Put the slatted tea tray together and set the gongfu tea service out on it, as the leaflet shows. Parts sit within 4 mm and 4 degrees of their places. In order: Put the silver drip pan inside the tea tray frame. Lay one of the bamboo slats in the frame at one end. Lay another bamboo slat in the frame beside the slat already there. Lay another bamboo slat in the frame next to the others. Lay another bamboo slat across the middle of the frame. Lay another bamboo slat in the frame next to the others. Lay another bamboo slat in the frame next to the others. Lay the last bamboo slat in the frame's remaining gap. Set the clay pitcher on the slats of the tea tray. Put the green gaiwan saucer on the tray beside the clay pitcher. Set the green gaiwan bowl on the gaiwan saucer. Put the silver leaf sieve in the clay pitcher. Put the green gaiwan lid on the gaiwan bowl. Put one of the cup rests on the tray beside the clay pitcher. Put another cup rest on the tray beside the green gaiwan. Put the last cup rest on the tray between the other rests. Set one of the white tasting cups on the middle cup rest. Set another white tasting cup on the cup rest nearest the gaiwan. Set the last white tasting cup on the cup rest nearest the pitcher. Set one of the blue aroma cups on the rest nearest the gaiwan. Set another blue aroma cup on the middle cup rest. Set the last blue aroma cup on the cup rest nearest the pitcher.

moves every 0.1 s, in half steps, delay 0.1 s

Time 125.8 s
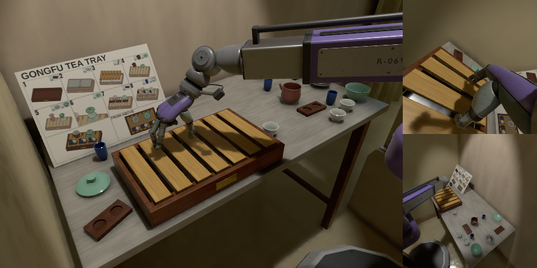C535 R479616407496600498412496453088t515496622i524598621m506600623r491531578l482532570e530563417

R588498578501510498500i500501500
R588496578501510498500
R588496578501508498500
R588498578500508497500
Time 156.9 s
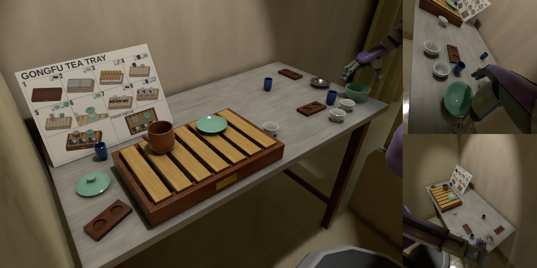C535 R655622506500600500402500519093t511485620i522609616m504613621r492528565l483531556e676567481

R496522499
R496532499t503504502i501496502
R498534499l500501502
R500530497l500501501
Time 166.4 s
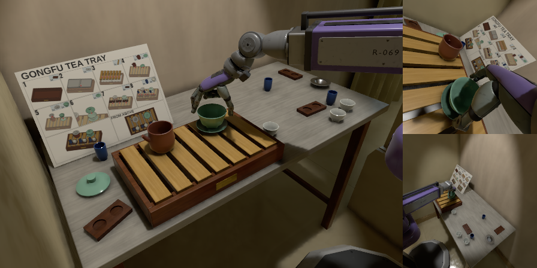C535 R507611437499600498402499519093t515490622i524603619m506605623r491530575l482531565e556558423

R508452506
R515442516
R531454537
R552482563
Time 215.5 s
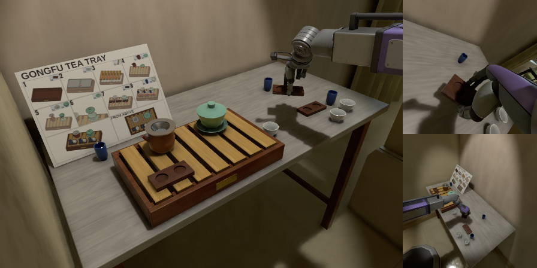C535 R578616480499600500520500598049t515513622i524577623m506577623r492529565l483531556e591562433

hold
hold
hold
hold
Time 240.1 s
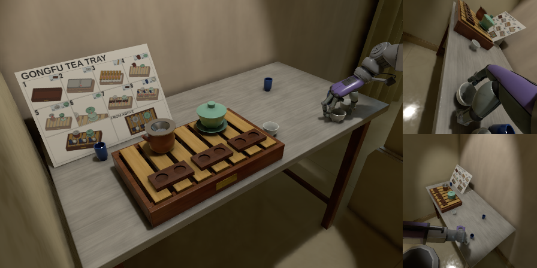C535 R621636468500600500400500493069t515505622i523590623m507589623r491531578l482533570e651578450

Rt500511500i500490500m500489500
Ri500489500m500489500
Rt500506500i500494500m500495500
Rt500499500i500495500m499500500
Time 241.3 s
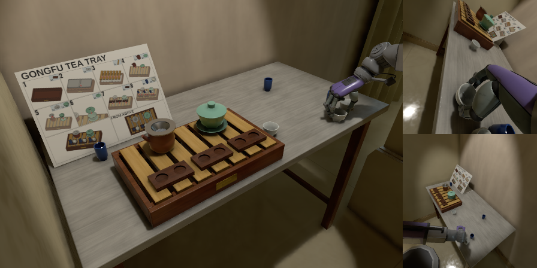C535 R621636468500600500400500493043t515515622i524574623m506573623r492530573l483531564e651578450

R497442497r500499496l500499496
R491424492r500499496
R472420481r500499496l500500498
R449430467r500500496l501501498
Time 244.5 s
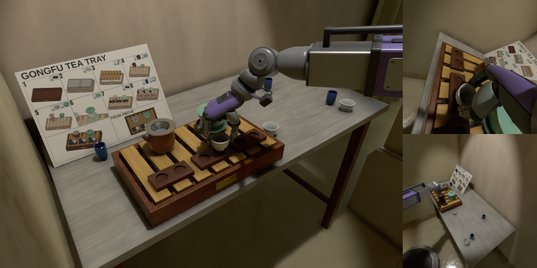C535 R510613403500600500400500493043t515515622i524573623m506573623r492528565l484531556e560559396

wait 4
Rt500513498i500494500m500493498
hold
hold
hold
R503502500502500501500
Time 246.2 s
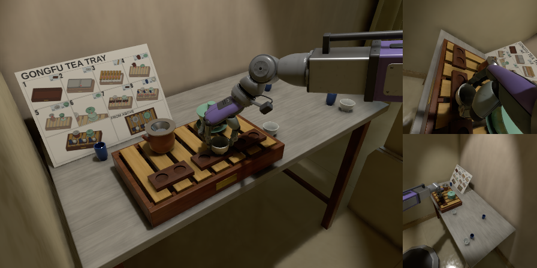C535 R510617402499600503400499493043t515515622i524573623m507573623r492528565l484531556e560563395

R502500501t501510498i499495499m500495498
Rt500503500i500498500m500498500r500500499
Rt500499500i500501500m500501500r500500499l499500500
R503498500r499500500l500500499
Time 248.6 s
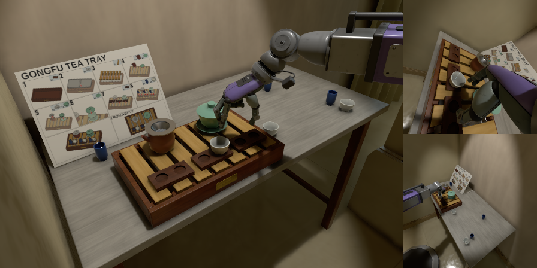C535 R525606412498600503400499492069t515506622i523590623m507590623r492532578l482532570e574554402

R597514562
R597514562
R598514563498502499500
R596514564
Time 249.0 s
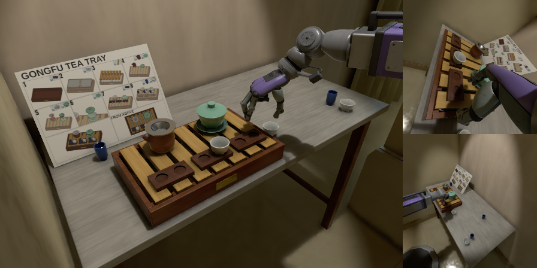C535 R545609425498600503400498493069t515506622i523590623m507590623r492532578l482532570e591556412

R596514564500500497500
R596514564
R597514562500500497500
R597514562
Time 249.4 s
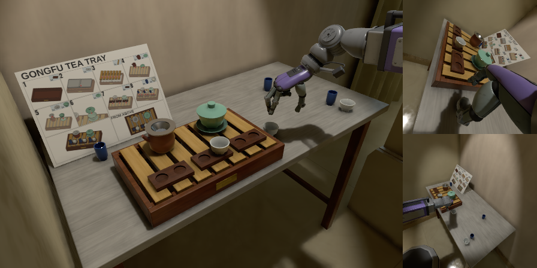C535 R565612438498600502400498493069t515506622i523590623m507590623r492532578l482532570e607558422

R596514564
R597514565
R597514565
R596514564
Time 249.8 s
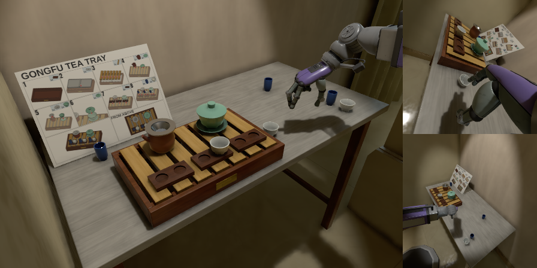C535 R584615451498600501400499493069t515506622i523590623m507590623r492532578l482532570e622561433

R596516564498500499500
R596516564
R596514564500500497500
R597514562
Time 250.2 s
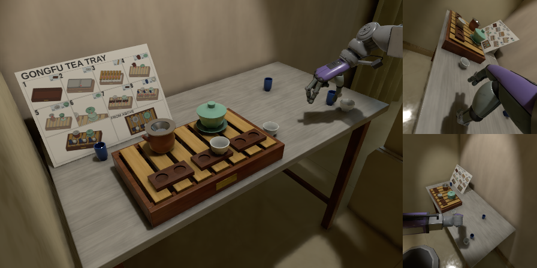C535 R604618464498600501400498493069t515506622i523590623m507590623r492532578l482532570e638564445

R597514562500500497500
R594514562
R590514561
R579514552500500497500
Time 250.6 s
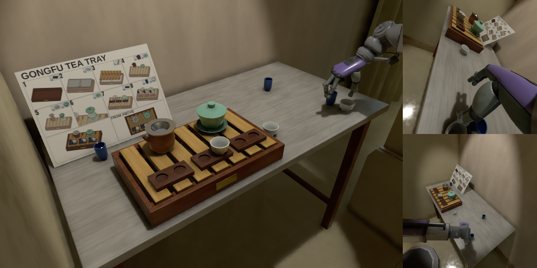C535 R624621477499600500400499493069t515506622i523590623m507590623r492532578l482532570e654566458

R564514542
R540518527
R519520511
R506514502
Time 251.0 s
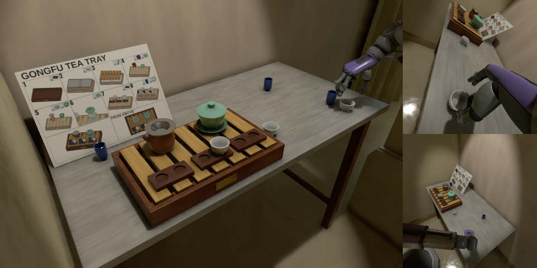C535 R637624486499600500400499493069t515506622i523590623m507590623r492532578l482532570e665569467

hold
hold
hold
hold
hold
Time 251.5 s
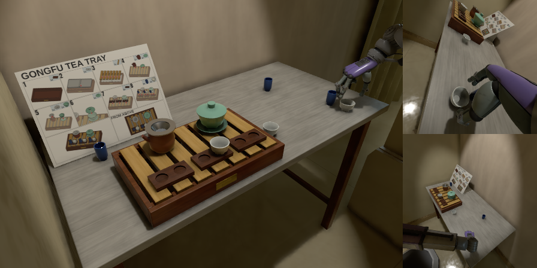C535 R638626486500600500400500493069t515506622i523590623m507590623r492532578l482532570e665571467

hold
R498500499
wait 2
R500498497
hold
R498500499
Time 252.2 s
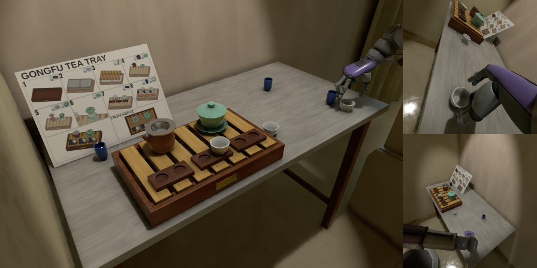C535 R638627486500600500400500493069t515506622i523590623m507590623r492532578l482532570e665571467

R498510499
R498520499
R498532499498500499500
R501536498
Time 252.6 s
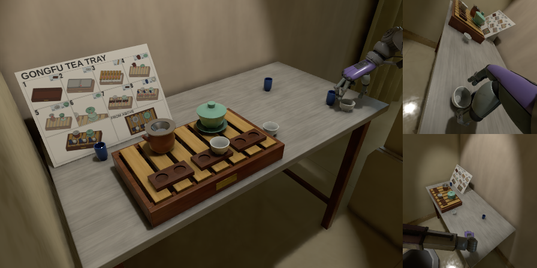C535 R637629486500600500400500493069t515506622i523590623m507590623r492532578l482532570e664573467

R501532498
R501520498
R500510500
R500502500
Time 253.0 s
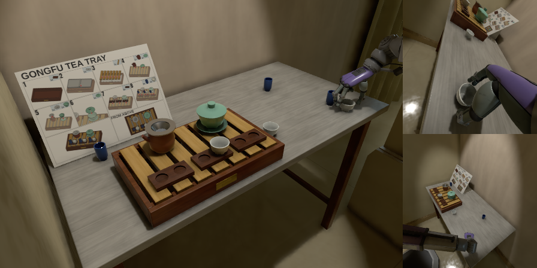C535 R638636486500600499400500493069t515506622i523590623m507590623r492532578l482532570e664578467

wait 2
Rt500502500i500498500m500497500
Rt500506500i500494500m500493500
Rt500509500i500491500m500490500
Rt500510500i500490500m500489500
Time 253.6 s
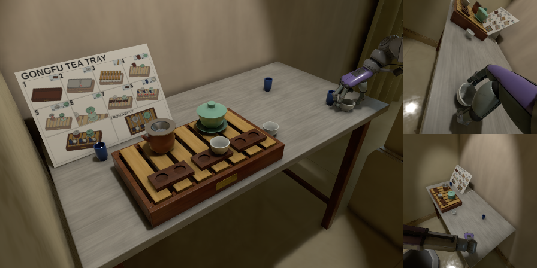C535 R637636486500600500400500493065t515508622i523587623m507587623r492532578l482532570e664579467

Rt500508500i500489500m500489500
Rt500506500i500495500m500494500
Rt500493500i500499500m500500499
Rt500499500i500499500m500498499l501500500
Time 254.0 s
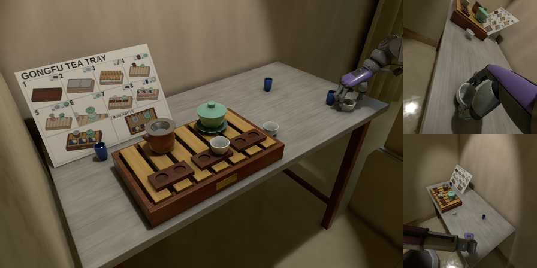C535 R637636486500600500400500493046t515515622i524577623m507576624r492532578l482532570e664579467

Rt501505499i500497500m499495499r500499496l501499497
Rt501512498i500493499m499492498l502499496
Rr500499496
Rt500511498i499492499m500491498r500499496l502500496
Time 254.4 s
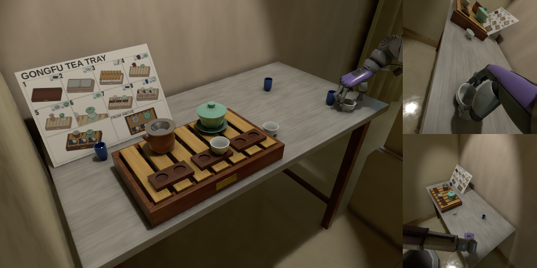C535 R638636486500600500400500493045t516515622i524575623m506574623r492531575l482531568e664579467

Rr500499496l501499496
Rr500499496l501499496
R498490499r500499496l501499496
R497474497t499511498i500494500r500499496l501500496
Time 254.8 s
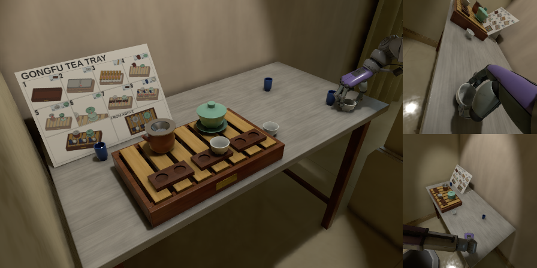C535 R638636486500600500400500493044t516515622i523574623m506573623r492530571l483530563e664579467

R480464486r500499496
R454464468r500499496
R428468452i499494499r500500496l500501498
R413472441
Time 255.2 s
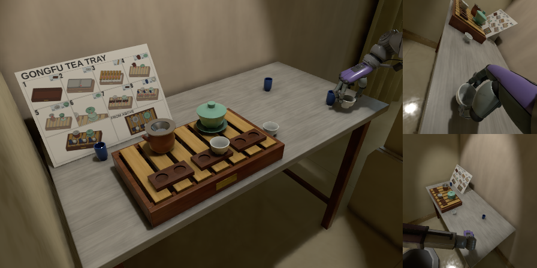C535 R633630483501600500400501493044t515515622i524574623m506573623r492528567l484530559e660574464

R409474438
R409476438r499500497
R406478438
R407478439
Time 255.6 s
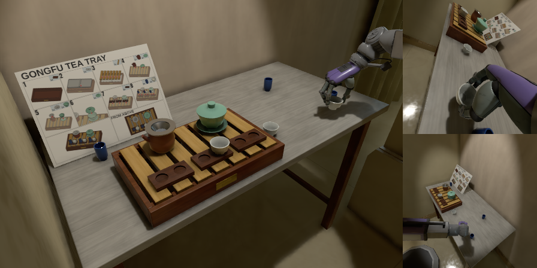C535 R615625471501600500400501493044t515515622i524574623m506573623r492529565l483531557e645569452

R406476438
R407476439
R407476439
R409476438
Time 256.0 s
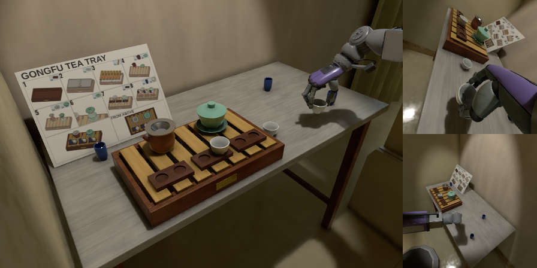C535 R595620458501600500400501493044t515515622i524574623m506573623r492529564l483531556e629565440

R409476438
R409478438
R407476439
R407476439
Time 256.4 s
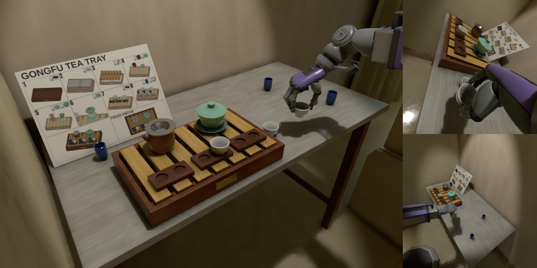C535 R576616445501600500400501493044t515515622i524574623m506573623r492529564l483531556e614561429

R409476440
R407476439
R407476439
R409478440
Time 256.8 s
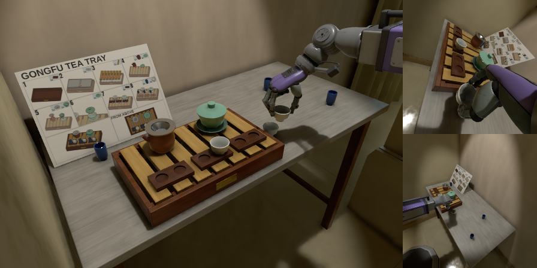C535 R556611433501600500400501493044t515515622i524574623m506573623r492529564l483531556e599557419

R419486447
R434504457
R455518472
R479526487
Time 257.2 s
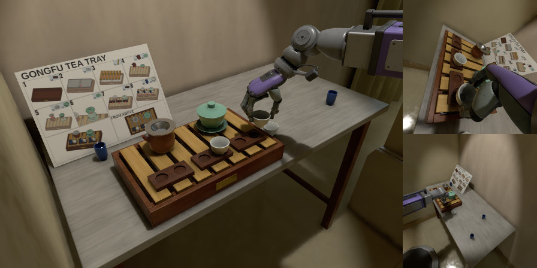C535 R539609421501600500400501493044t515515622i524574623m506573623r492529564l483531556e585555410

R497520497
R503510500
hold
hold
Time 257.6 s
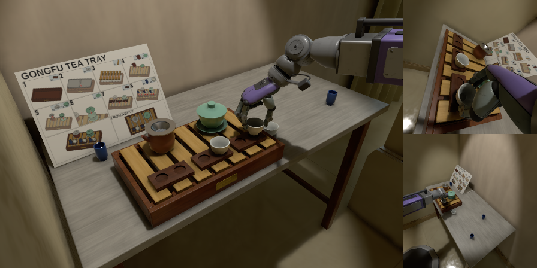C535 R537613420501600500400501493044t515515622i524574623m506573623r492529564l483531556e583559409

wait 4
R504498501
hold
hold
hold
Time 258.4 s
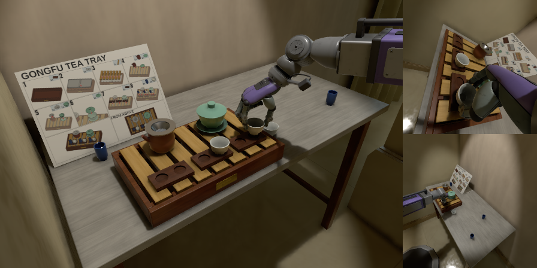C535 R537613420501600500400501493044t515515622i524574623m506573623r492529564l483531556e583559409

R502502501503500500500
R500506503504500498500
R500510503503500497500
R502512501
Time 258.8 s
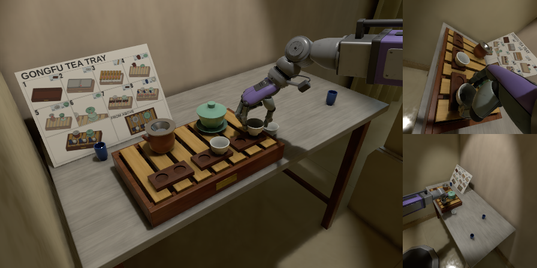C535 R537614420501600501400501493044t515515622i524574623m506573623r492529564l483531556e583559409

R503512500
R503510500
hold
hold
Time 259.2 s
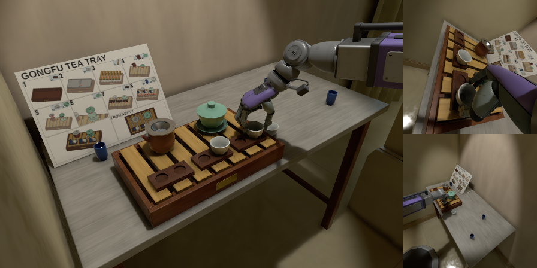C535 R537617420502600501400502493044t515515622i524574623m506573623r492529564l483531556e582561409

Rt501512498
hold
Rt501509499i499495500m500494499r500500499
Rt500503500i500498500m500498500
Rt499500500i500501500m500501500r499500500l499500500
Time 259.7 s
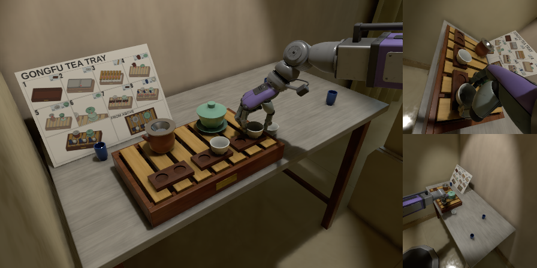C535 R537617420502600501400502493044t515515622i524574623m506573623r492529564l483531556e582562409

R503500500t500499500r499500500l499500500
Ri500501500m500501500r500500499l501500500
Rt500499500i500501500m500501500r501500500l501500500
Rt500497500i500503500m500503500
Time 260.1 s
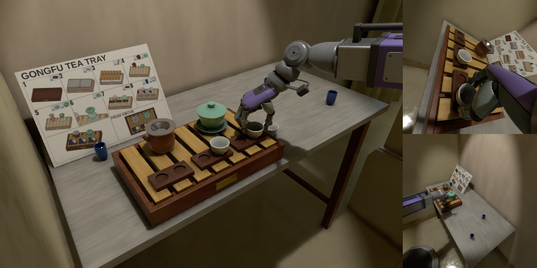C535 R537617420502600501400502493047t515513622i524575623m506575623r491529564l482531556e582562409

Rt500494500i500508500m500509500r500500503l500500502
Rt500492500i500511500m500512500l500500508
Rt500493500i500511500m500511500r499501509l500500510
Rt500496500r499501506l500501510
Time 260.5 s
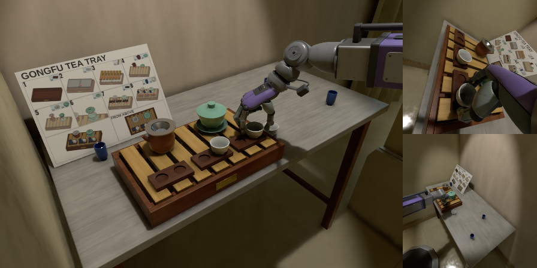C535 R537617420502600501400502493061t515507622i524583623m506583623r492529566l482531558e582562409

Rt500500499r500501504
Rt500501500r500501503l500502504
Rr500501503l500501502
R502494501r500501503l500501502
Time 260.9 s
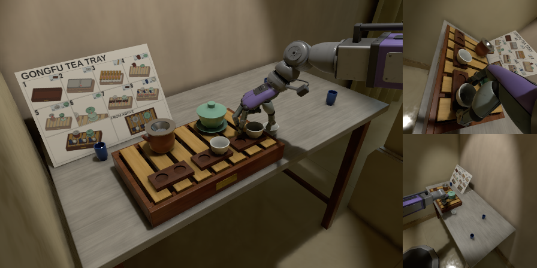C535 R537617420502600501400502493070t515504622i524590623m506590623r492530575l482532568e582562409

R502476501
R503458503
R511444509l501500502
R519442524l500500501
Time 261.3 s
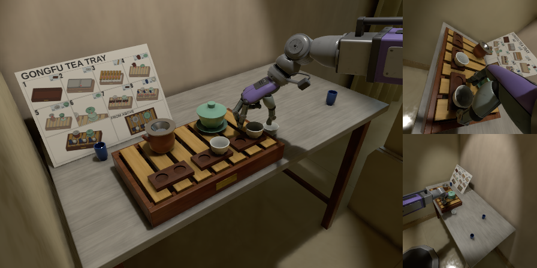C535 R537611421502600501400502493070t515505622i524590623m506590623r492531577l482533569e582558409

R539464552499500502500
R557492578l500500501
R568510590499500502500
R568520590499500502500
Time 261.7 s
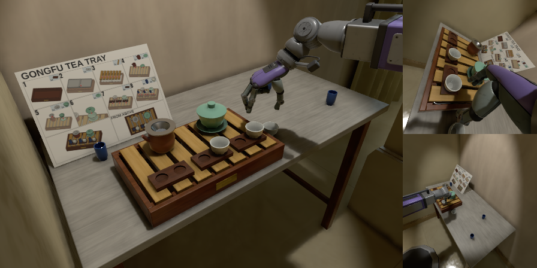C535 R546606433501600501400501493070t515505622i524590623m506590623r492531578l482532570e588553417

R558542576499500502500
R546562563
R528570538
R516570519
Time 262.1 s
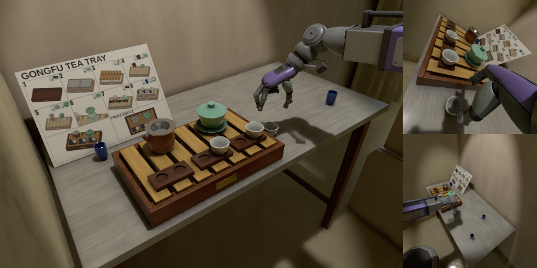C535 R556616447500600500400500493070t515505622i524590623m506590623r492531578l482532571e597560432

R506554505
R502534501
R501514498
R501504498
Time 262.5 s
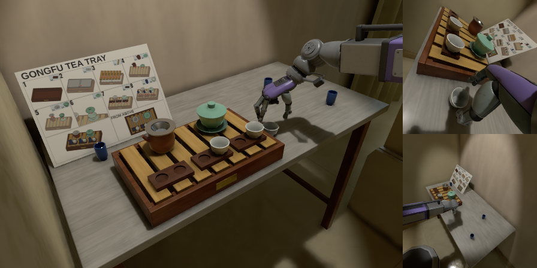C535 R557626449500600500400500493070t515505622i524590623m506590623r492531578l482532571e599570434

hold
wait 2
R500510500
R498522499499500502500
R500534500
